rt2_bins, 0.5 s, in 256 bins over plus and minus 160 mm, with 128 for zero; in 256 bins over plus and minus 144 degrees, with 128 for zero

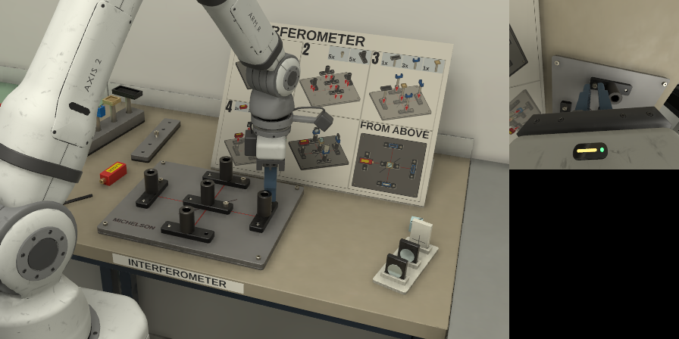R 491 -210 47, 0 0 -100, -98 -21 0, 14. Base. Camera -489 -426 670, 84 21 -50, 25 -97 1

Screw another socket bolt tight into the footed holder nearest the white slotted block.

0 128 127 118 128 128 153 223 128 128 128
